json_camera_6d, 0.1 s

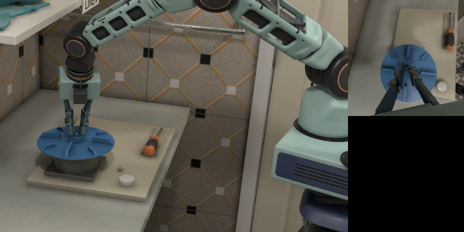R -252 28 1499, -16 71 69, 97 -2 24, 17. Base. Camera 752, 7 -92 -38
{"arm": {"position": [-0.252, 0.028, 1.499], "rotation": [-0.179, -0.706, 0.685, 0.971, -0.016, 0.237], "gripper": 0.017}, "base": [0.000, 0.000, 0.000]}

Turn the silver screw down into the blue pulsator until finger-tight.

{"arm": {"position": [-0.253, 0.028, 1.498], "rotation": [-0.442, -0.683, 0.582, 0.858, -0.132, 0.496], "gripper": 0.017}, "base": [0.000, 0.000, 0.000]}
